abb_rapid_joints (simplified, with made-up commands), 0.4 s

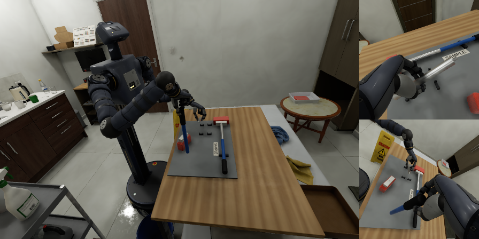R joints 61 41 -33 89 95 -99 -45, 532 -215 1201, -1 1 -100, 7 100 1, 12, tips 11 28 124, 15 66 125, 7 45 63, -10 43 56, -22 42 51. L joints 2 16 -15 112 13 -65 42, 507 138 935, 10 -41 -91, -98 -22 -1, 14, tips 15 -34 124, 24 -62 125, 6 -62 125, -10 -42 56, -22 -42 51. Torso joints 837. Base. Camera 839 -858 1583, -38 77 -51, 92 36 -14
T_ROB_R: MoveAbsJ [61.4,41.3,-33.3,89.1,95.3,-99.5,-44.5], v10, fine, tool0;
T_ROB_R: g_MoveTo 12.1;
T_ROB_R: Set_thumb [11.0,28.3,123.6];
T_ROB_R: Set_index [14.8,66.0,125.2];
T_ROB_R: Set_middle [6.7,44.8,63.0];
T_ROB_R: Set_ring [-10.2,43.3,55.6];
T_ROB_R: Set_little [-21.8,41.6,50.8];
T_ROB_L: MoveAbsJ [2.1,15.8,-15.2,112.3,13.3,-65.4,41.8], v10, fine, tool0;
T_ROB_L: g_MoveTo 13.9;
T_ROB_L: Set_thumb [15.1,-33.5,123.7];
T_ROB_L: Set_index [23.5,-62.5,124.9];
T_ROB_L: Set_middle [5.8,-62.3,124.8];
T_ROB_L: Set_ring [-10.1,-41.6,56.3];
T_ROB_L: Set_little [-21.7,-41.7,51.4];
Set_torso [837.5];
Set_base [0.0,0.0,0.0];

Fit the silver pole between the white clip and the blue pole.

T_ROB_R: g_MoveTo 0.0;
T_ROB_R: Set_thumb [15.6,54.0,114.9];
T_ROB_R: Set_index [19.3,40.3,115.3];
T_ROB_R: Set_ring [-10.4,43.7,55.4];
T_ROB_R: Set_little [-21.4,41.6,50.9];
T_ROB_L: MoveAbsJ [-2.4,17.0,-9.6,112.8,28.9,-54.3,40.9], v60, fine, tool0;
T_ROB_L: g_MoveTo 0.0;
T_ROB_L: Set_thumb [18.0,-57.0,114.0];
T_ROB_L: Set_index [21.8,-50.7,120.9];
T_ROB_L: Set_middle [5.4,-50.8,119.8];
T_ROB_L: Set_ring [-10.1,-43.6,55.3];
T_ROB_L: Set_little [-21.3,-41.5,51.4];
Set_base [0.2,0.0,0.0];
